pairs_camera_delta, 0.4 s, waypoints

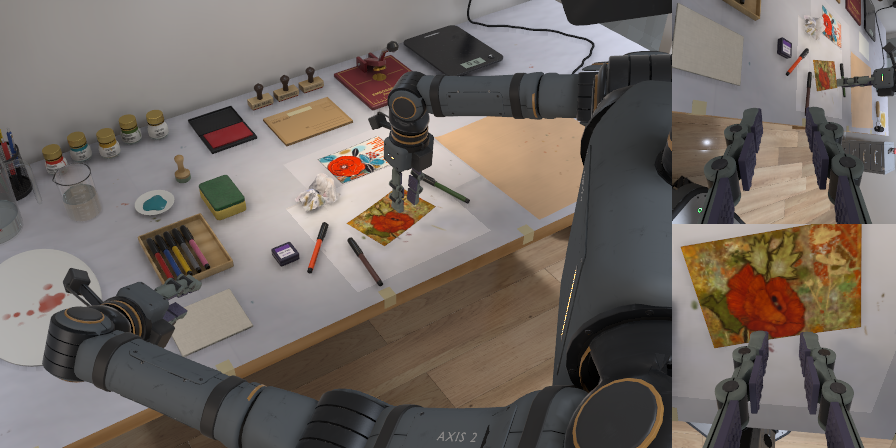R 130 -48 1426, 2 71 70, 81 -42 41, 24. L -211 102 1041, 29 -12 95, 48 -84 -26, 34. Camera 975, -5 -75 -66

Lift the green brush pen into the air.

R: position x=+92 y=-49 z=+41 rotation rx=-6.1 ry=-4.7 rz=-10.1 grip=+6 | L: position x=+0 y=+0 z=+0 rotation rx=+0.4 ry=+0.1 rz=+0.3
